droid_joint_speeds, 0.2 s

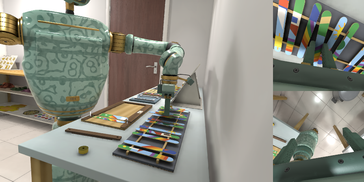R joints 125 52 -93 81 -130 138 158, 529 -355 324, 0 0 -100, 0 -100 0, 110. L joints 93 67 -98 114 108 -92 -56, 440 330 50, 0 0 -100, 75 -66 0, 17. Torso joints 272. Base. Camera 946 -106 240, -86 48 -16, 48 87 5

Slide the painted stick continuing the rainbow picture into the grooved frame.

[-0.02, 0.00, 0.00, -0.01, 0.00, -0.02, 0.00, 0.00, 0.45, -0.19, -0.32, 0.40, 0.17, -0.10, 2.44, 0.89, 0.005, 0.000, 0.000, 0.00]
